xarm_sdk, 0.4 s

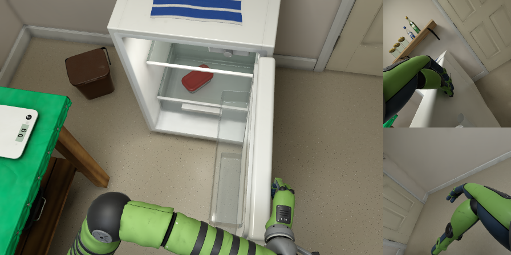R 667 -157 618, 70 54 -47, 58 -81 -7, 118, tips 15 -28 141, 23 110 144, 6 110 144. L 622 87 812, 25 44 -86, -62 -61 -49, 0, tips 15 -34 146, 23 -45 144, 6 -43 143. Camera 353 -36 1776, 19 39 -90, 83 -55 -7
right.set_servo_cartesian([666.7, -156.8, 617.7, -171.5, -61.8, 27.7])
right.set_gripper_position(850)
right.move_thumb(15.1, -27.7, 140.8)
right.move_index(23.2, 110.2, 143.8)
right.move_middle(6.2, 110.4, 143.8)
left.set_servo_cartesian([622.2, 87.1, 812.3, -150.2, 7.1, -41.8])
left.set_gripper_position(0)
left.move_thumb(15.0, -34.2, 145.9)
left.move_index(22.8, -45.1, 143.6)
left.move_middle(5.7, -43.4, 142.9)

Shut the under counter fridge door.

right.set_servo_cartesian([666.8, -156.9, 617.6, -171.6, -61.8, 27.8])
left.set_servo_cartesian([543.6, 166.7, 811.9, -143.3, 4.1, -38.8])
left.move_thumb(15.4, -37.7, 145.8)
left.move_index(22.1, -42.5, 142.4)
left.move_middle(5.7, -43.3, 143.0)
